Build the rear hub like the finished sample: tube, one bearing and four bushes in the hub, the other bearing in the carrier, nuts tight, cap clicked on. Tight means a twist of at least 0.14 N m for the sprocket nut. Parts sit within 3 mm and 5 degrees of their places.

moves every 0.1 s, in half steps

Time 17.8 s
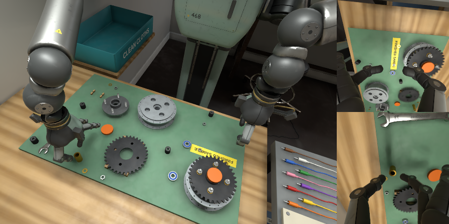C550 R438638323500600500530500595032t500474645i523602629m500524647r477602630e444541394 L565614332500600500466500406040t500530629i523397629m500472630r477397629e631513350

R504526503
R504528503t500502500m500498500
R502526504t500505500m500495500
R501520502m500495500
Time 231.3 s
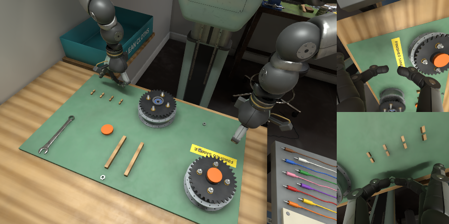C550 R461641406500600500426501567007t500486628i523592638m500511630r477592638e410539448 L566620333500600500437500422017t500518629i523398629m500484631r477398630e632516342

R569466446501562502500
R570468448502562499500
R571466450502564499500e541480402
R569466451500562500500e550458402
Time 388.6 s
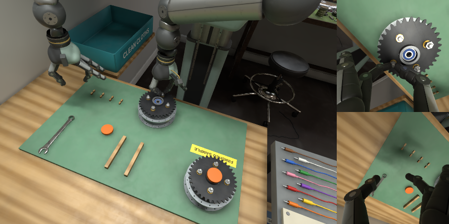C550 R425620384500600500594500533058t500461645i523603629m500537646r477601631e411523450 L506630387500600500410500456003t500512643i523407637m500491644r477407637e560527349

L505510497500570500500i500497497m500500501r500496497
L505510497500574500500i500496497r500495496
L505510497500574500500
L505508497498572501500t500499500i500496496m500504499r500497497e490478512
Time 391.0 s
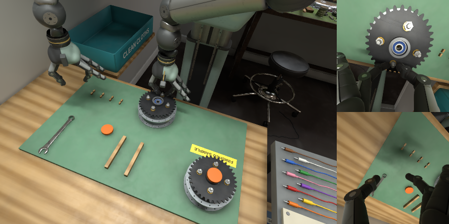C550 R425620384500600500594500533058t500461645i523603629m500537646r477601631e411523450 L506631387500600500401500517012t500516644i523398630m500486646r477401632e559522351

Lt500496500m500501500
Lt500495500m500499500
Lt500494500
Lt500494498i500501500m500511496
L506504499499500498500t500486493i500503503m500526488r500499499
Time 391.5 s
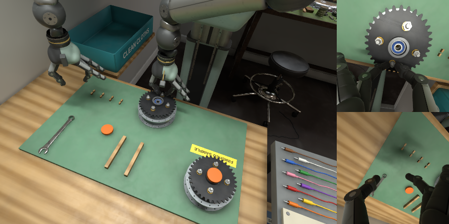C550 R425620384500600500594500533058t500461645i523603629m500537646r477601631e411523450 L506631387499600500401499517008t500512645i523399630m500487647r477402633e559522351

Lt500478487i500506505m500536478r500502502
Lt500479488i500506505m500533480r500504503
Lt500483491i500506505m500526486r500504503
Li500506505m500526485r500504503
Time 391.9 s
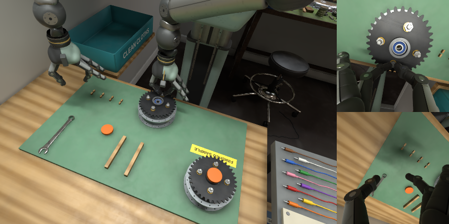C550 R425620384500600500594500533058t500461645i523603629m500537646r477601631e411523450 L506630387500600500401500516001t500511644i523405635m500492644r477407637e559522351

Lt500482490i500507505m500527484r500505503
L504506500500506500500t500481490i500504503m500528483r500503502
L504508500501530502500t500480489i500502502m500529482r500503502
L504510500501556502500i500502501m500530482r500504503
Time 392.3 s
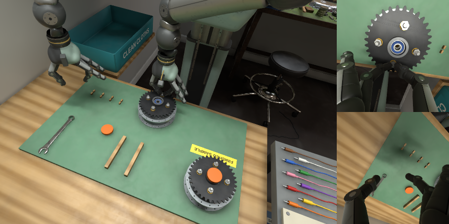C550 R425620384500600500594500533058t500461645i523603629m500537646r477601631e411523450 L506630387500600500405500530001t500511644i523410639m500492644r477411640e559521351

L504510498500570500500
L502512499500572500500i500503502m500531481r500502501
L502512499501572502500i500504503r500498499
L502510499501570502500e492484511
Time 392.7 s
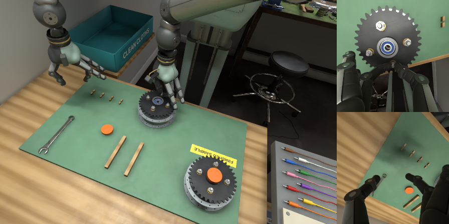C550 R425620384500600500594500533058t500461645i523603629m500537646r477601631e411523450 L507630387500600500432500573001t500511644i523413641m500492644r477414642e558517353

L502510499501544502500i500501500e493490508
Lt500484492i500498499m500524487r500498499
Lt500494498i500498499m500509497r500501500
L502508499t500501500i500498499m500500501r500502501
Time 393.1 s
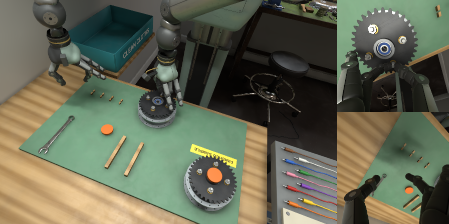C550 R425620384500600500594500533058t500461645i523603629m500537646r477601631e411523450 L507630387500600500442500581002t500511644i523414642m500491644r477414642e557515354

L502506499m500499500
L502502499t500501500
L503500501m500498500
L503496501t500503500i500499499m500496501r500499500
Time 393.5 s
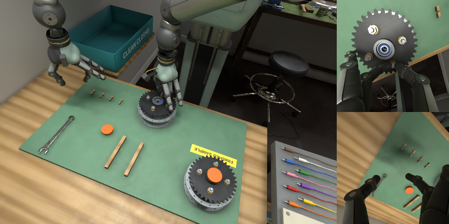C550 R425620384500600500594500533058t500461645i523603629m500537646r477601631e411523450 L506630387500600500442500581005t500513644i523414642m500490644r477414642e557515354

Lt500505500m500494501
Lr500500501
Li500492494r500493496
Lt500502501i500485489m500497501r500489492
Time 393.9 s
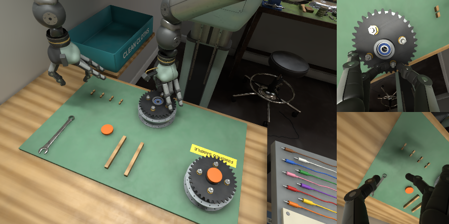C550 R425620384500600500594500533058t500461645i523603629m500537646r477601631e411523450 L506630387500600500442500582015t500517644i523415642m500485645r477411640e558514354

L503500501500494500500i500486490r500491494
L504502503500462500500t500501501m500498501r500492494
L504502503498430501500t500501500m500499501r500495496
L503502501497414499500
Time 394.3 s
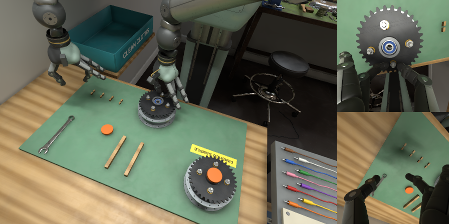C550 R425620384500600500594500533058t500461645i523603629m500537646r477601631e411523450 L507630387500600500417500556018t500519645i523405636m500483646r477401633e558517353

L503500501500410500500t500499500i500492493m500501500r500495496
L504502503500410500500t500497499m500503499r500497497
L504504503500414500500t500493498i500495496m500510497r500500499
L504502503500448500500t500486495i500499499m500521491r500503502
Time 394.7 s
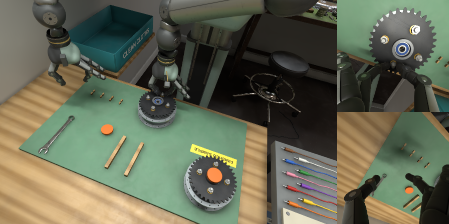C550 R425620384500600500594500533058t500461645i523603629m500537646r477601631e411523450 L507631387500600500400500497009t500515644i523401633m500488645r477402633e560524350

L503502501500482500500t500479491i500503502m500529484r500504503
Lt500480490i500506505r500504503
Lt500487494i500506505m500518491r500502502
Lt500487494i500507505m500520490
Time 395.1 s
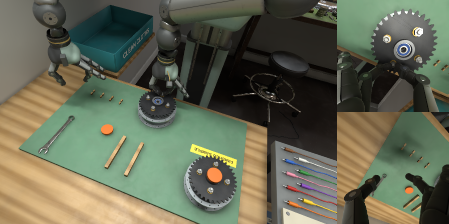C550 R425620384500600500594500533058t500461645i523603629m500537646r477601631e411523450 L506631387500600500400500493002t500511643i523407637m500492643r477409639e560524350

Lt500486493i500503502m500521489r500499500
L504504500m500522488
L504504500498506501500t500485492i500498499m500523487r500501501
L504506500500530500500e491488509
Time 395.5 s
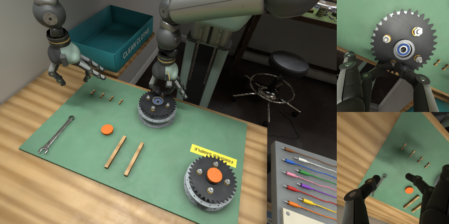C550 R425620384500600500594500533058t500461645i523603629m500537646r477601631e411523450 L507631387500600500400500497002t500511642i523411640m500492643r477409639e560524350

L504508500500556500500t500483491i500498499m500525486r500501501
L504508498500570500500m500526484
L504510498500574500500
L503510496500572500500
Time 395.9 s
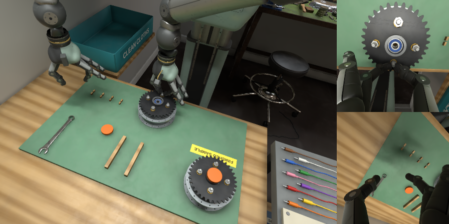C550 R425620384500600500594500533058t500461645i523603629m500537646r477601631e411523450 L507631387501600500410501544002t500511642i523411640m500491643r477411640e558519352

L500508496499566503500i500501500
L499508494499544503500
L497508495501518502500i500498499m500526485
L495506494t500490496i500497498m500518491r500496497
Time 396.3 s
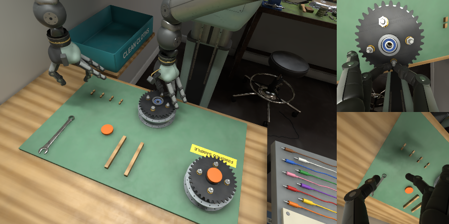C550 R425620384500600500594500533058t500461645i523603629m500537646r477601631e411523450 L507631388501600500424501565001t500510642i523414642m500492643r477411640e558517353

L495504494t500501500i500490493m500503499
L496502495t500509503i500485489m500492503r500490492
L497500495t500510504m500490504r500490492
L498496496t500510503m500489504
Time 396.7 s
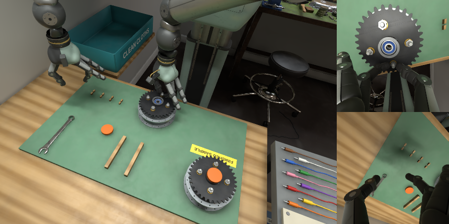C550 R425621384500600500594499533058t500461645i523603629m500537646r477601631e411523450 L507631387500600500424500565015t500517644i523402633m500484646r477406637e558517353

L503494501t500507502i500494494
L504494503t500503501m500498500r500495496
Lt500499500i500496497m500501500
Lr500495496
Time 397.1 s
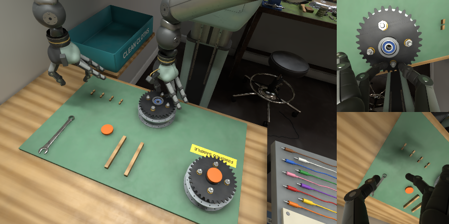C550 R425620384500600500594500533058t500461645i523603629m500537646r477601631e411523450 L507630387500600500425500566022t500521645i523399631m500481647r477403634e558516353

Lm500501500
L503500501500494500500i500499499m500501500r500496497
L504502503498458501500r500496496
L504502503498420501500t500498500m500502500r500497497
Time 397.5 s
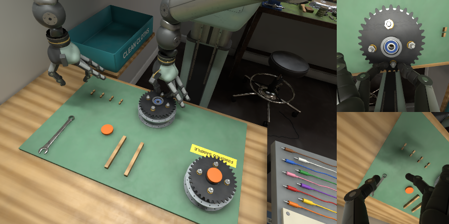C550 R425620384500600500594500533058t500461645i523603629m500537646r477601631e411523450 L507630387500600500413500549020t500520645i523397629m500482647r477400632e558518353

L504504503500404500500t500496499i500501501m500506498
L504504503500406500500t500498500i500500499m500502500
L503504501500440500500t500496500i500500499m500504500
L503504501500478500500t500496500i500499499m500504500
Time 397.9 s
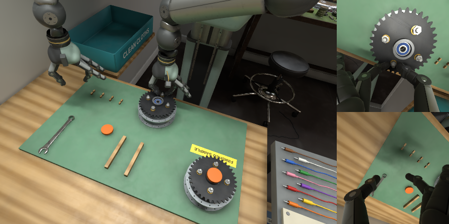C550 R425620384500600500594500533058t500461645i523603629m500537646r477601631e411523450 L506631387499600500400499496013t500516645i523398629m500486647r477401632e560524350

Lt500496500m500505500
L504504500t500496500m500505500
Lt500496499i500501501m500507498
L504504500t500487494i500504504m500520490r500500499
Lt500479489i500506505m500531481r500503502
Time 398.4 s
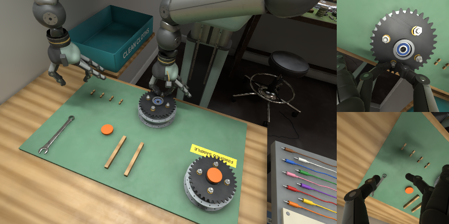C550 R425620384500600500594500533058t500461645i523603629m500537646r477601631e411523450 L506631387499600500400499496006t500514644i523399630m500490646r477402634e560524350

Lt500477487i500506505m500534478r500505504
Lt500482491i500506505m500527485r500504503
Li500506505m500526485r500502501
Lt500482491i500507505m500527484r500501501
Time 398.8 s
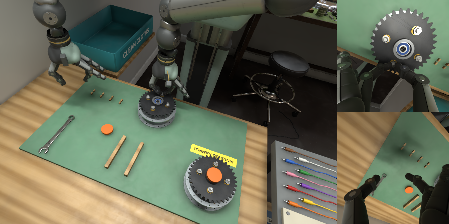C550 R425620384500600500594500533058t500461645i523603629m500537646r477601631e411523450 L507630387500600500400500496001t500511643i523406636m500492644r477411640e560524350

L503506501500506500500t500481490m500528483
L503508501500530500500
L504508500498556501500t500480490i500505503m500530482r500499499e493482508
L504510498498570501500i500506503
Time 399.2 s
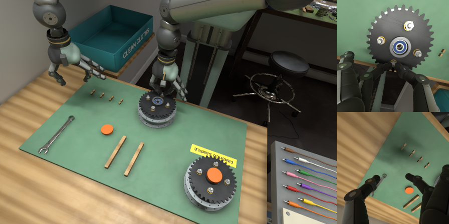C550 R425620384500600500594500533058t500461645i523603629m500537646r477601631e411523450 L507630387500600500403500523001t500511643i523412640m500492644r477412640e559522351

L501512497500572500500
L500510496500572500500t500481490i500505503m500530481r500499499
L499510494501568502500i500505503
L498508492499544503500
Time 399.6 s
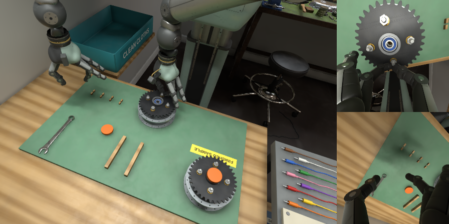C550 R425620384500600500594500533058t500461645i523603629m500537646r477601631e411523450 L508631388501600500424501566000t500506641i523419644m500493644r477416643e557518353

L496508491499516503500t500489494i500502501m500523487r500496498
L494506492t500497499i500498499m500508497r500498499
L494504492t500502501m500499500r500499500
L494502492m500498500
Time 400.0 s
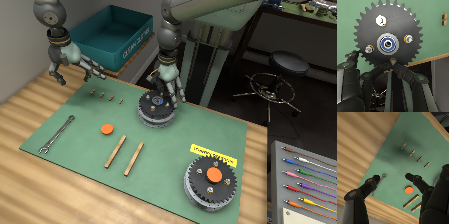C550 R425620384500600500594500533058t500461645i523603629m500537646r477601631e411523450 L507631388501600500426500568000t500507641i523418644m500492644r477415642e558517353

L496500491t500503501
L497498493t500504501m500499500
L499496494t500504500i500497498m500497500r500497499
L501496497t500504500m500496500
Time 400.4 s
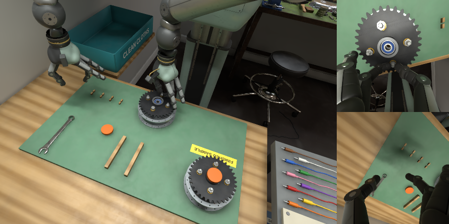C550 R425620384500600500594500533058t500461645i523603629m500537646r477601631e411523450 L506630387500600500426500568007t500513642i523417643m500488644r477413641e558517353

hold
Lt500502500m500498500
Lt500501501i500495497m500499501r500496497
L503496501t500503501i500489493m500498501r500494496
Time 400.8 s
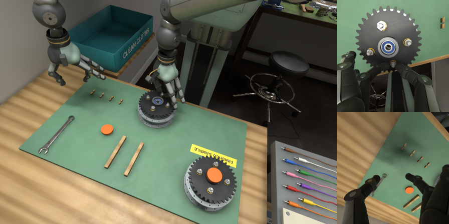C550 R425620384500600500594500533058t500461645i523603629m500537646r477601631e411523450 L507630387500600500427500568013t500515643i523413640m500485645r477413641e558516353

L502484499t500504502i500487491m500497502r500488492
L499472494500496500500i500489492r500491493
L489474468500484500500t500503501i500492494m500498501r500495496
L475482439500470500500t500502501i500495496r500496497
